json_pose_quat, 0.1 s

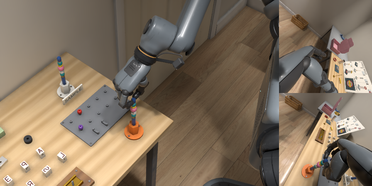R 468 21 153, 0 -1 -100, 57 82 -1, 0, tips 14 34 107, 25 56 109, 6 44 69, -13 40 61. L 245 506 342, 95 -18 -26, -7 -92 39, 96, tips 17 13 122, 29 -106 123, 6 -107 125, -18 -107 121. Base. Camera 227 724 1099, 19 -60 -77, -95 -30 0
{"right": {"position": [0.468, 0.021, 0.153], "rotation": [0.001, -0.301, -0.954, 0.004], "gripper": 0.000, "thumb": [0.014, 0.034, 0.107], "index": [0.025, 0.056, 0.109], "middle": [0.006, 0.044, 0.069], "ring": [-0.013, 0.040, 0.061]}, "left": {"position": [0.245, 0.506, 0.342], "rotation": [0.181, 0.790, 0.089, 0.579], "gripper": 0.096, "thumb": [0.017, 0.013, 0.122], "index": [0.029, -0.106, 0.123], "middle": [0.006, -0.107, 0.125], "ring": [-0.018, -0.107, 0.121]}, "base": [0.000, 0.000, 0.000]}

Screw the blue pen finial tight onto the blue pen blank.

{"right": {"position": [0.469, 0.018, 0.153], "rotation": [-0.002, -0.462, -0.887, 0.002], "thumb": [0.021, 0.052, 0.098], "index": [0.024, 0.039, 0.097], "middle": [0.006, 0.044, 0.067], "ring": [-0.013, 0.040, 0.059]}, "left": {"position": [0.246, 0.505, 0.342], "rotation": [0.180, 0.790, 0.089, 0.579]}}
